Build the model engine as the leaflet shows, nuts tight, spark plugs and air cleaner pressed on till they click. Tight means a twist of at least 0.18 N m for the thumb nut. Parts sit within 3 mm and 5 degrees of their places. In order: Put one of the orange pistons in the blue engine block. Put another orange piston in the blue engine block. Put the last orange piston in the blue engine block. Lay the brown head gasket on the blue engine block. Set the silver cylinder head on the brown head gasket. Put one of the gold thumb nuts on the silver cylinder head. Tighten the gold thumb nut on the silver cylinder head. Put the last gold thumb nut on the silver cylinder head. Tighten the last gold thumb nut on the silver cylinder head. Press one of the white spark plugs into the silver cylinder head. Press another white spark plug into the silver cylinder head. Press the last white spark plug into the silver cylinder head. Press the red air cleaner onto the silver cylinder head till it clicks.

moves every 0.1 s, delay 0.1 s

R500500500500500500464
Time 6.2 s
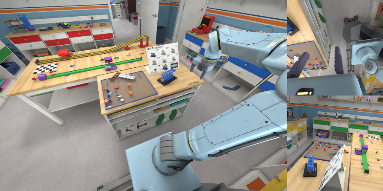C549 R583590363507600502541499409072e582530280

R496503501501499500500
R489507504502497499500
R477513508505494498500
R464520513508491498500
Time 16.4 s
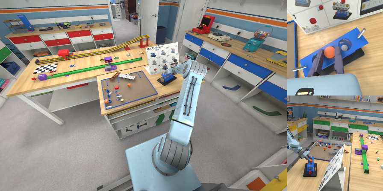C549 R568648468474562574594500533028e568577360

R500500500500500500500
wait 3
R500500500500500500510
R500500500500500500508
hold
hold
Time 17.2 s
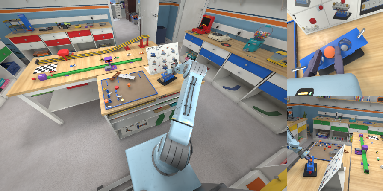C549 R568648468475562574595500533036e569577360

hold
R500499500
R501496500499500500500
R501492500
R499491500500500500464
R495495499
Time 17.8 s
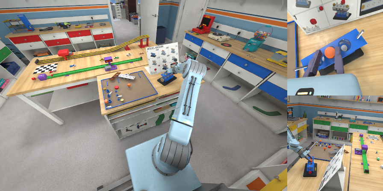C549 R568647468475563573595500533036e568576360

R491498498
R490501498
R493502499
hold
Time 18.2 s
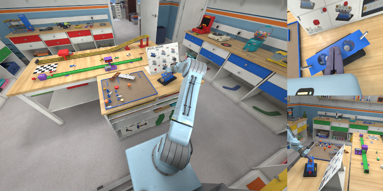C549 R565645468474563574595500533000e566574360

R499500500
hold
hold
R500501499
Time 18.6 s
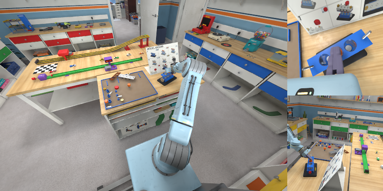C549 R564646468475563574595500533000e566574360

R500503500
R500505500
R500506500
R500507499
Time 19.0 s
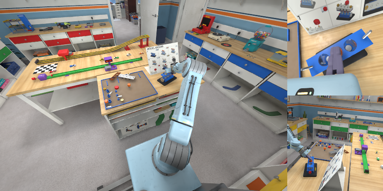C549 R564647468475562574595500533000e566575360

R500508500
R500508499
R500507499
R500507499
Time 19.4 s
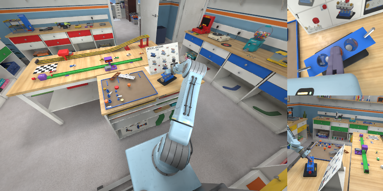C549 R564649468475562574595500533000e567576360

R500508499
R500508499
R500508500
R500508500
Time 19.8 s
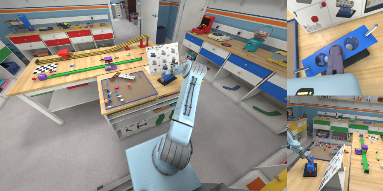C549 R564651468475562574595500533000e568577361

R500508499
R500500500
hold
hold
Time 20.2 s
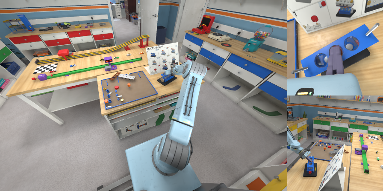C549 R564651468474562574594500533000e568578361

hold
hold
hold
R500496499
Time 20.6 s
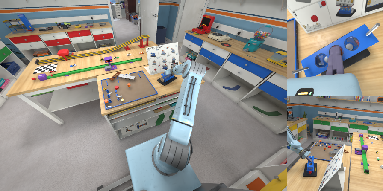C549 R564651468474563574594500533000e568577361

R500490499
R497482499500499500500
R491477497500499500536
R478478493500497500500
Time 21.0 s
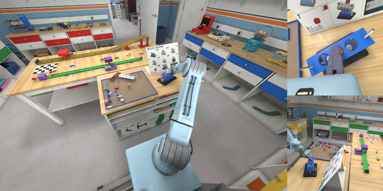C549 R563646467474563573594500533000e566575360

R466484489500495500500
R454492485499494500500
R447497481499493500500
R442501480500492500500
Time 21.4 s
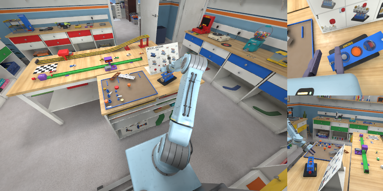C549 R547640461469563571592500540036e561566357

R444504481500492501500e503495495
R444506481500492501500e508501498
R445507481501493501500e513507501
R448509482501493501500e521518505
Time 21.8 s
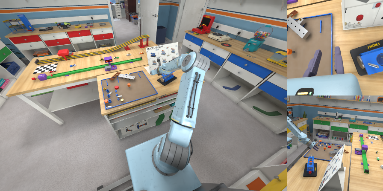C549 R522642453460562567586501551036e562563354

R454509483500493500500e524525506
R453509483501493501500e519529509
R447510482502493501500e510531513
R445513482502493501500e502534516
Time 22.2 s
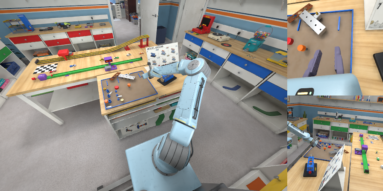C549 R500646445453561563580501559036e570573357

R445515482502493501500e497535517
R447517482501493501500e490534518
R452517483501493501500e486529516
R461515486501494502500e486524513
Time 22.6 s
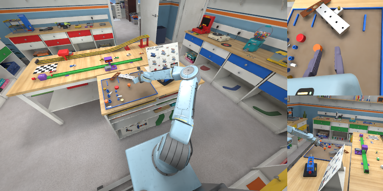C549 R477653436446559559574500568036e569587365

R474510491501497501500
R485506494501498500500
hold
hold
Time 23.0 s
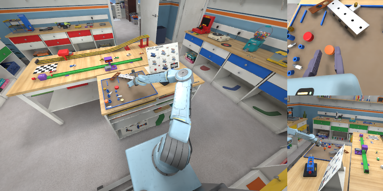C549 R467657433442558557570500571036e564595369

hold
hold
R498501501
R495502502
R493506503
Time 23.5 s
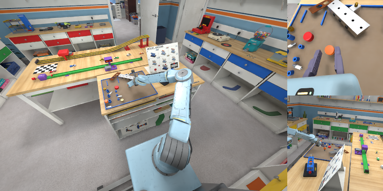C549 R466657433442558557570500571036e563595369

R493508503
R494511502
R497512501
R499509500
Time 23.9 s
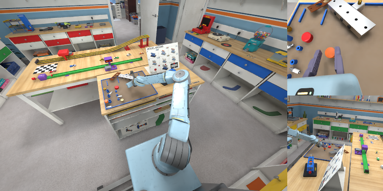C549 R464661434442558557570500571036e561598370

R499506499
hold
hold
hold
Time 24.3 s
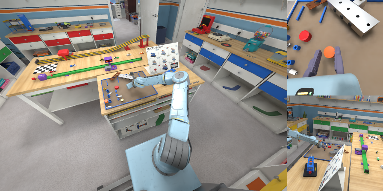C549 R463663434442558557570500571036e560601371

R500500500500500501464
hold
hold
hold
hold
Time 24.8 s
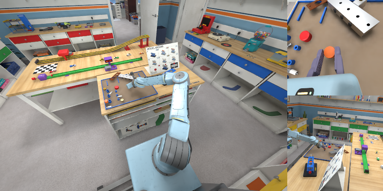C549 R463663434442558557570501571029e561602371

hold
hold
hold
R500495500
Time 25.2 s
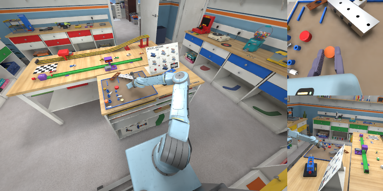C549 R463663434442558557570501571028e561602371

R501489501
R505480502500501499500
R512473504500502499500
R525468507499503500500e511468487
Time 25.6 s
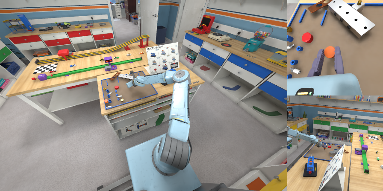C549 R464659434442558558571500571028e561596370

R537469511499504500500
R546471514499505500500
R551473516499505499500
R554477517500506499500
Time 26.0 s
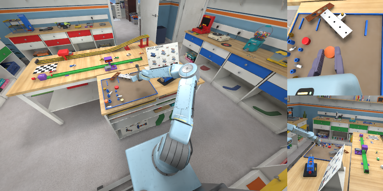C549 R479645439446559560575501566028e566581363

R552481517500506499500e500466481
R545487514499505500500
R537489512500504500500
R532491511500504499500e479477492
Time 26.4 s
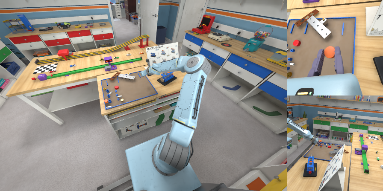C549 R501637446451559564580501560028e565565355

R538491513500505500500e486485493
R548492515499506500500e493491495
R556492517500506500500e499497498
R558494518500507500500e505502500
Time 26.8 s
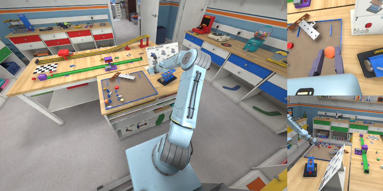C549 R519633452456560567584501554028e559558351

R560497518500507500500
R560500519500507500500
R559502519501507500500
R558506518501507500500
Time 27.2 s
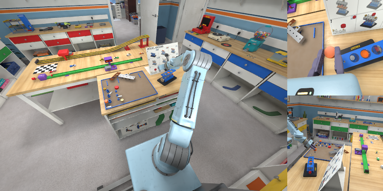C549 R545631460463560571589501545028e562560353

R557509517501506500500
R553512516501506500500
R543512514501505500500
R529509509501504500500
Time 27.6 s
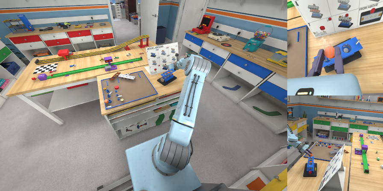C549 R569635468470559575593501537028e568571357

R517506505
hold
R501500501
hold
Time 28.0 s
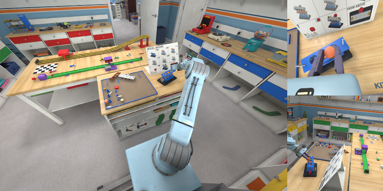C549 R578638471473558577594500533028e571577359

hold
R498502503
R497505507
R496511510
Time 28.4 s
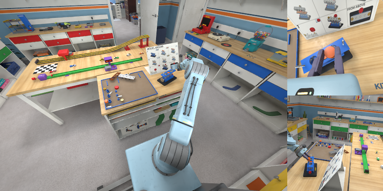C549 R578638471473558577594500533028e571577360

R496516511
R497518507
R499517502
R501513500
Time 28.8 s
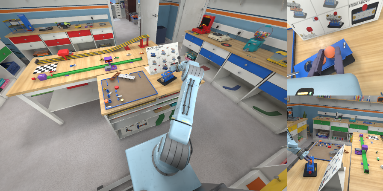C549 R576645475473558577594500533028e569584363

R501510500
R500507500
R500504500
R500503500
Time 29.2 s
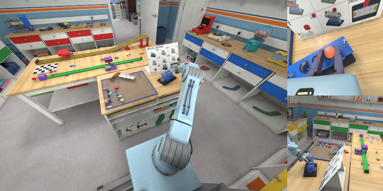C549 R576648475473558577594500533028e570587364

R500502500
hold
hold
R500501500500500500510
R500501500500500500508
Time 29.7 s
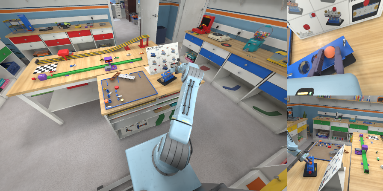C549 R576649475473558577594500533028e571587364

hold
hold
R499499500
R500497500
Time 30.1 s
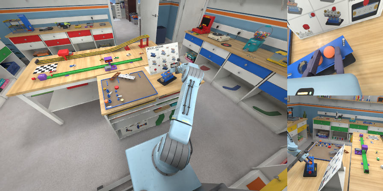C549 R576649475473558577594500533038e571587364

R501495501
R501492501
R500491500499500500464e500495497
R496493499
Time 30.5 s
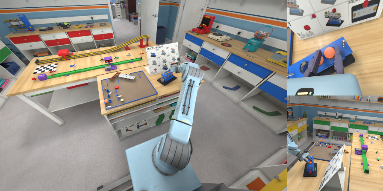C549 R576647475472558577594501533036e570587364

R493498498
R490501499
R492501499
hold
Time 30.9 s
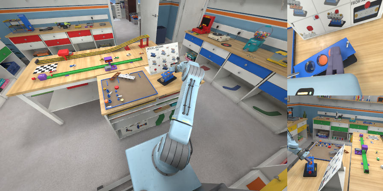C549 R574646475472559576594501533000e570584363

R499501500
hold
hold
hold
R500502500
